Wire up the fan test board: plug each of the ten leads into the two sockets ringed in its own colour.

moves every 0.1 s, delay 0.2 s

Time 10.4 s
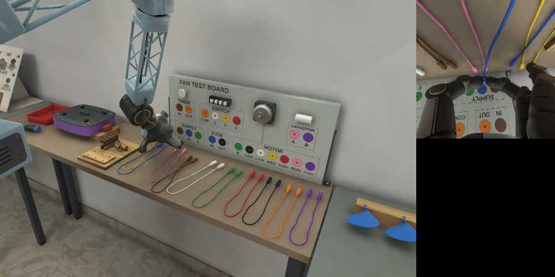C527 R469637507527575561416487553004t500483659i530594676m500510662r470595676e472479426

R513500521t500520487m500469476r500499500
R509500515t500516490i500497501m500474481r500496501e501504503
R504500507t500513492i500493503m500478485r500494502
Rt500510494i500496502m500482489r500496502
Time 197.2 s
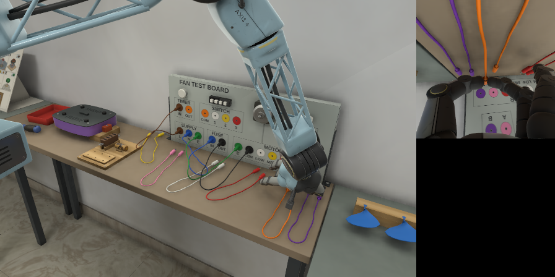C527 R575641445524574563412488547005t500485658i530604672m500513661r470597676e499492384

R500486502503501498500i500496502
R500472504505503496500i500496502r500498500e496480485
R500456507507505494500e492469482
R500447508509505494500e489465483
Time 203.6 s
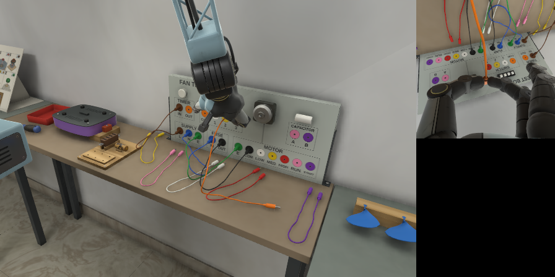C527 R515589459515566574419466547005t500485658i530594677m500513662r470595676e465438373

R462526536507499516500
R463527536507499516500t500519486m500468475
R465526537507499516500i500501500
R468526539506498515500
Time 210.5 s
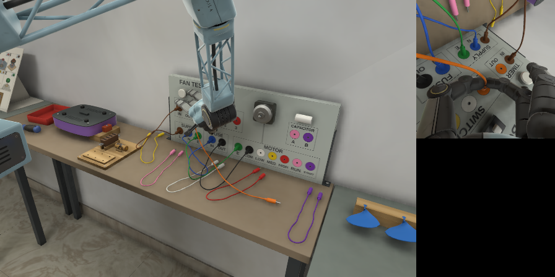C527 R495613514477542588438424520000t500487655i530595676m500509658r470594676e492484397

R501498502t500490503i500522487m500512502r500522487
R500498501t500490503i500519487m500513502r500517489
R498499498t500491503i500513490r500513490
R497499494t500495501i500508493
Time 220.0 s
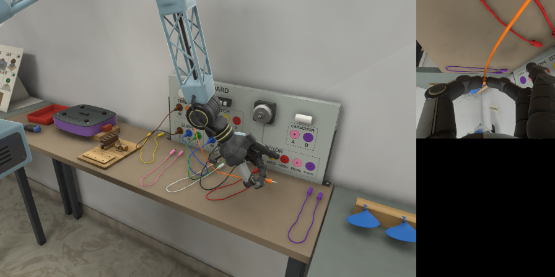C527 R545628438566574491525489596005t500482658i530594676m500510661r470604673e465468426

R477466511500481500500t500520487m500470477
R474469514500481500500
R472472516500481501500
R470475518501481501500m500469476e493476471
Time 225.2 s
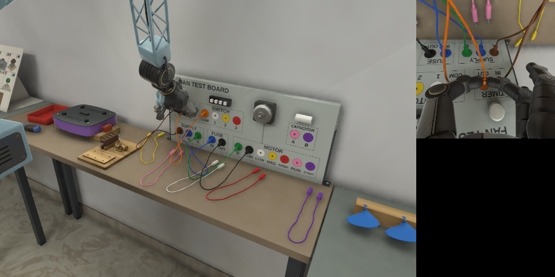C527 R478610519520574564411487544004t500483658i530594676m500511661r470595676e459456421

R502499503500498500500
R501499502501497500500
R502499502t500510493m500483489
R502500504500499500500t500512492i500501500m500480487
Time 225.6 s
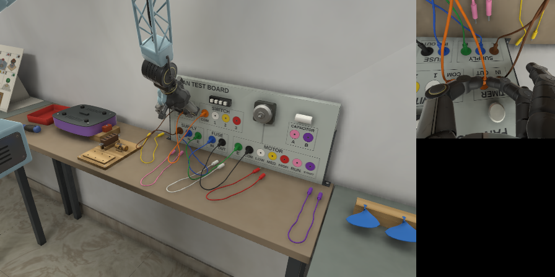C527 R479610520519574564410487542005t500483658i530594676m500511661r470595676e459457421

R502500506t500514491m500477485
R502500506t500516490m500474482
Rt500518488m500472479
R501499502t500519487m500469476
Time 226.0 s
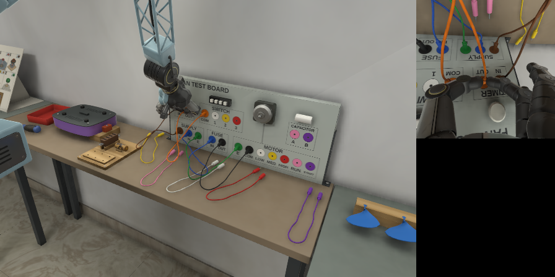C527 R480610521518574565410487541005t500483657i530595676m500511661r470595676e461458420

hold
hold
hold
R500500501t500510494m500483490
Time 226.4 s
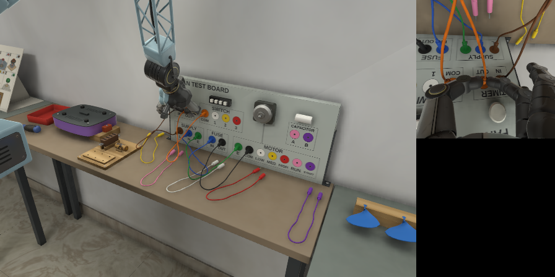C527 R480610522518574565410486541005t500483657i530595676m500511661r470595676e461458421

R500500500t500500499m500499500
R499501498t500499500m500501500
R498503497500499500500t500499500
R497505496500498500500t500499500m500502500
R497506496t500498500
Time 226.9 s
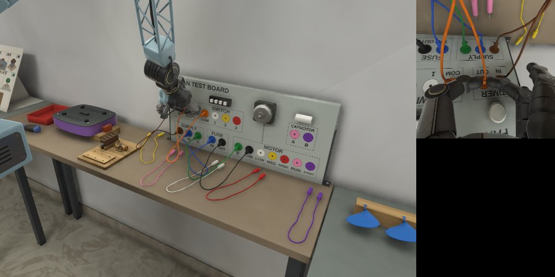C527 R480610521518574565410486541005t500482657i530595676m500511662r470595676e461458421

R497505498500499500500t500495500i500504498m500505500r500504498
R498504499i500515492m500507499r500515492
Rt500498501i500517491r500520489
R500501500i500516490m500505499r500519488
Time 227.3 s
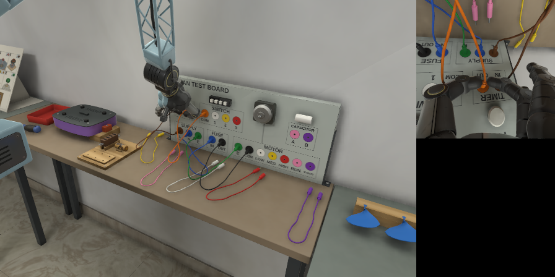C527 R479612520517574565409487539010t500480657i530596676m500513662r470595676e463459420

Rt500504500i500517487m500498499r500517488
Rt500507500m500495500
hold
Rm500496500
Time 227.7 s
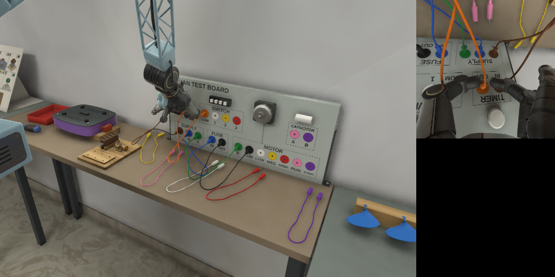C527 R479613520517574565409486539015t500479658i530617664m500518660r470619662e463460420

Rt500504500m500495500
Rt500499500m500495500
Rm500495500
Rt500502498m500497498
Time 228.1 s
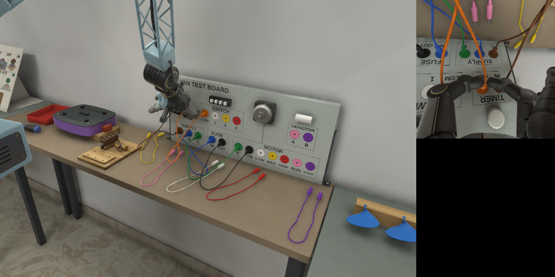C527 R478613520517574565409486539004t500485658i530624657m500512660r470624657e463460420

Rt500507496i500495505m500492494r500495505
Rt500511494i500493506m500486491r500493506
Rt500512494i500493506m500485491r500493506
Ri500490508r500492506
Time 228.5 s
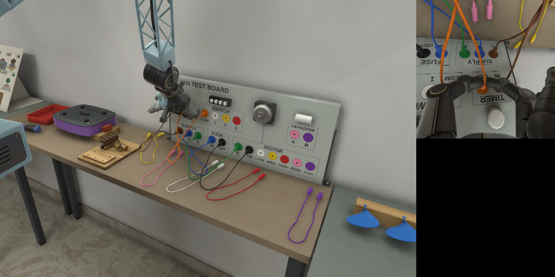C527 R479613520517574565409487539001t500484658i530624658m500509659r470624658e463460420

Ri500494504r500492506
R501500501i500495503r500492506
R501500503i500497502r500492505
R502500505i500494504m500485491r500493505
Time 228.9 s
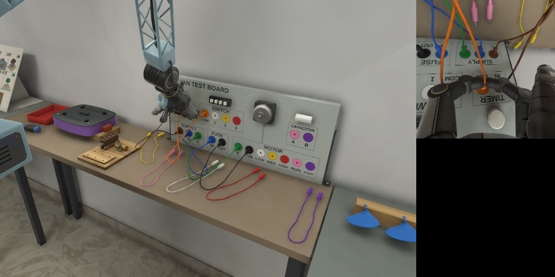C527 R479613520517574565409487539000t500486657i530611668m500508659r470614666e463460421

R503499507
R504499508i500497502r500496502
R504499510m500485492r500502499
R505499510r500502498
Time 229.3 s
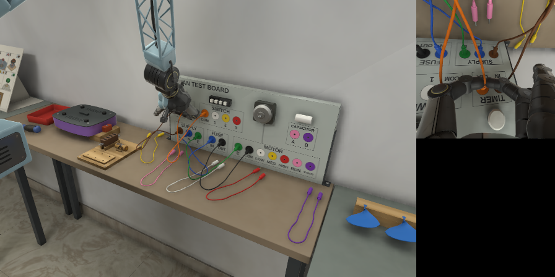C527 R479613521517574565409486539000t500486657i530605672m500508658r470606672e463460421

R506500510r500499500
R505500509e503504500
R505500510r500495503
Rr500495503
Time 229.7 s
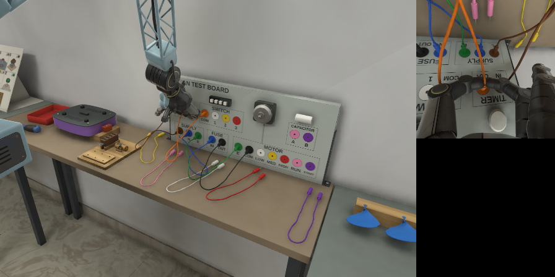C527 R480614522517574565409486539000t500487657i530605672m500509658r470604672e463461421

hold
hold
hold
hold
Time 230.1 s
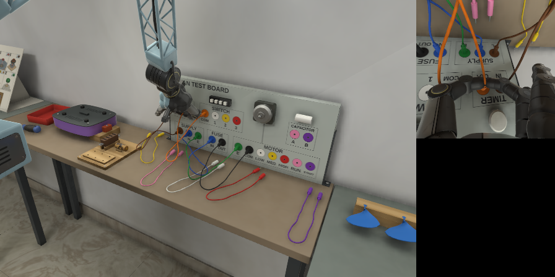C527 R480614522517574565409486539000t500487656i530605672m500509658r470600675e464461421

hold
R503499508i500501499m500486493r500501499
R502499506t500505498i500506496m500492496r500508495
R501499504t500498500i500514489m500502500r500519488
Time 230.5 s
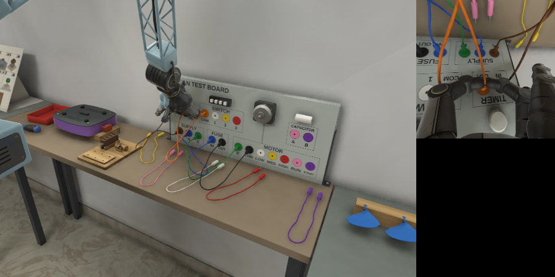C527 R480614522517574565409486539000t500487656i530605672m500509658r470599675e464461421

R501499502t500493501i500516488m500509502r500520486
R500499500t500493502i500512490m500510503r500517487
R498499497t500494502i500508493m500510503
R496497495t500497501m500509503r500507493
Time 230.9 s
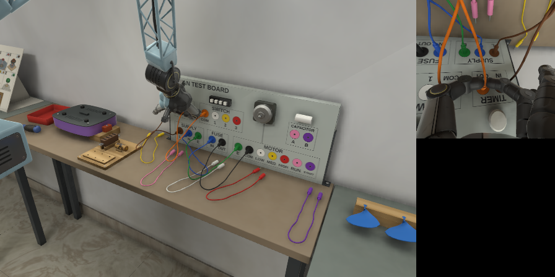C527 R480613522517574566409486539003t500484656i530617663m500511658r470616664e464461421

R496496494t500499500r500503497
R496491491499500500500t500497500m500509502r500502498
R497487487498500499500m500506501r500503497
R498483481494499498500m500501499r500504496
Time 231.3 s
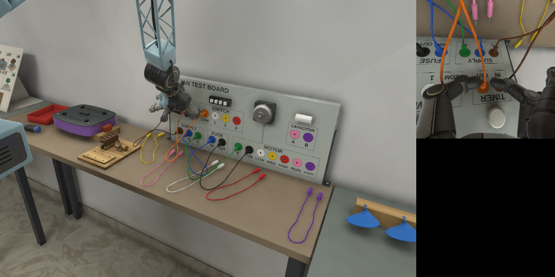C527 R479612521517574565409486539017t500479658i530624657m500520660r470622660e463459420

R499482477489499497500m500497499
R500481472485499496500r500505496
R500480467483499495500
R500481460482497496500r500502498
